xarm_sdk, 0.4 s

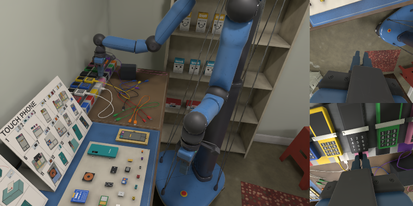R 558 -384 97, 1 0 -100, -38 -92 0, 11. L 325 468 112, 0 0 -100, -72 -70 0, 13. Base. Camera 649 984 792, -27 -79 -55, -96 28 8
right.set_servo_cartesian([557.9, -383.7, 97.3, -180.0, -0.8, -22.4])
right.set_gripper_position(97)
left.set_servo_cartesian([324.6, 467.9, 112.3, 179.9, 0.0, -45.8])
left.set_gripper_position(119)
base.move(0.0, 0.0, 0.0)

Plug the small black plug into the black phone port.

right.set_servo_cartesian([555.5, -382.5, 99.3, -180.0, -0.8, -22.4])
right.set_gripper_position(209)
left.set_servo_cartesian([324.2, 467.9, 112.4, 179.9, 0.0, -45.8])
base.move(-0.3, 0.1, 0.0)
